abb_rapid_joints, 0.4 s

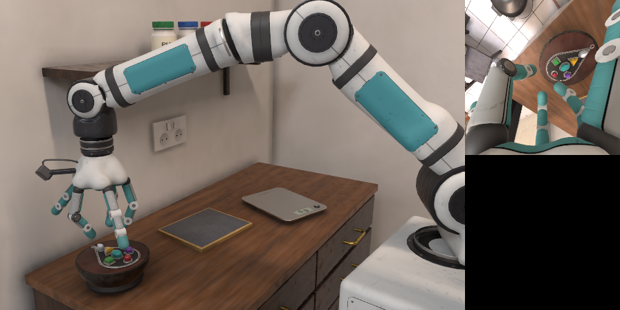R joints -31 37 74 0 68 121, 608 329 163, 0 0 -100, -1 -100 0, 41, tips 0 -29 146, 113 -36 129, 17 23 147, -17 23 146, -112 -36 129. Torso joints 623. Base. Camera -101 784 540, 62 -74 -28, -77 -64 -1
MoveAbsJ [-30.9,37.3,74.1,0.2,68.4,121.3], vmax, fine, tool0;
g_MoveTo 41.5;
Set_thumb [0.0,-28.7,146.3];
Set_index [113.0,-36.3,129.1];
Set_middle [16.8,23.4,146.5];
Set_ring [-17.2,23.1,146.4];
Set_little [-112.3,-36.5,129.3];
Set_torso [623.1];
Set_base [0.0,0.0,0.0];

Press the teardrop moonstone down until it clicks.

Stop;
